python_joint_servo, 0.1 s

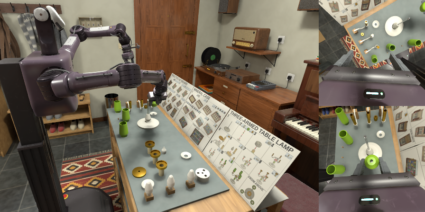R joints 101 23 -113 77 -37 32 70, 588 27 209, 2 61 -79, 100 -3 0, 41. L joints 147 53 -137 89 -79 31 87, 528 363 370, 17 -11 -98, -53 -85 0, 110. Torso joints 759. Base. Camera 195 -1059 714, 34 85 -41, 93 -36 1
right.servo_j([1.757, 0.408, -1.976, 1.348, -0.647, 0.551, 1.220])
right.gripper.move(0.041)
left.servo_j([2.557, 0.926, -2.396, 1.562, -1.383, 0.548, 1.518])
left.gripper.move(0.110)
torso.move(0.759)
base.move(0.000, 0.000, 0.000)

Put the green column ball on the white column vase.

right.servo_j([1.784, 0.321, -1.930, 1.333, -0.671, 0.532, 1.299])
right.gripper.move(0.001)
left.servo_j([2.560, 0.923, -2.395, 1.560, -1.387, 0.551, 1.516])
torso.move(0.758)
